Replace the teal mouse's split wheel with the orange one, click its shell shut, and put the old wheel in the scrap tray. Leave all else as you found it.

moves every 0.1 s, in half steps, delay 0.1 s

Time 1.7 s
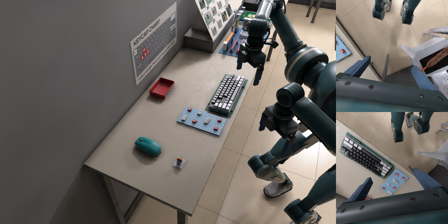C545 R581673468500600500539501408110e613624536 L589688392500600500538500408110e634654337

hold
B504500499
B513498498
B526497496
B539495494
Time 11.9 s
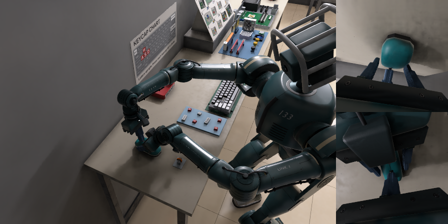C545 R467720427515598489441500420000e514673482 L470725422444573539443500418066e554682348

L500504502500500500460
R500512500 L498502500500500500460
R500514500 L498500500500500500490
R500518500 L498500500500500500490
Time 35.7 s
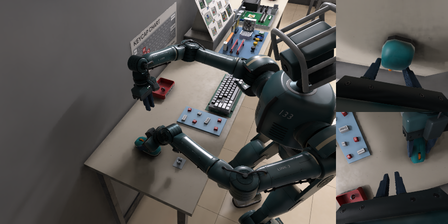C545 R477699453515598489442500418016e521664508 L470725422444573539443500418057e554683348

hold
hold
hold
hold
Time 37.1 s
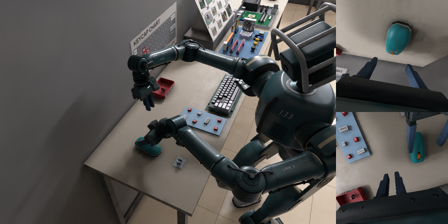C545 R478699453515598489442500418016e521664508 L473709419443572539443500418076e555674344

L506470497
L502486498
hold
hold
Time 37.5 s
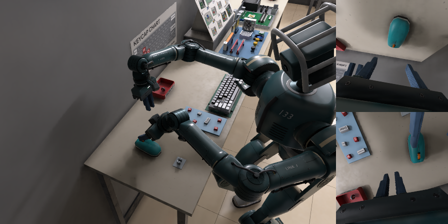C545 R478699453515598489442500418016e521664508 L475701418443572539443500418076e556670342

hold
hold
hold
hold
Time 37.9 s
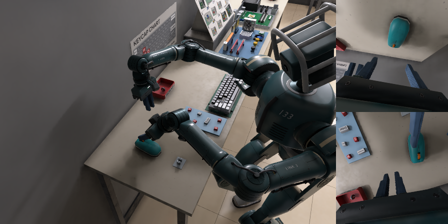C545 R478699453515598489442500418016e521664508 L475701418443572539443500418076e556670342

hold
hold
hold
hold
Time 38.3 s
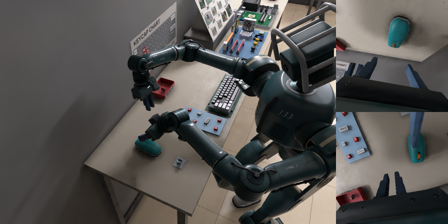C545 R478699453515598489442500418016e521664508 L475701418443572539443500418076e556670342

done
